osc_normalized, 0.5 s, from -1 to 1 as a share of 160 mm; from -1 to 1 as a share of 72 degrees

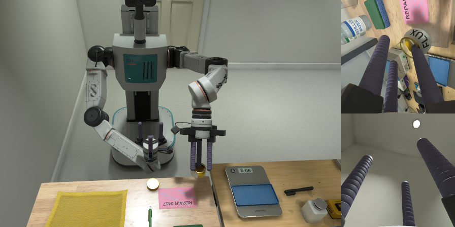R 666 46 49, 0 0 100, -47 88 0, 86. L 909 202 120, 68 -5 -73, -73 5 -68, 44. Camera 1367 32 777, -73 10 -67, 8 100 5

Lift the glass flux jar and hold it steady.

[0.000, 0.000, 0.000, 0.000, 0.000, 0.000, -0.48, -0.577, -0.401, 0.101, 0.001, 0.000, -0.133, 0.40]
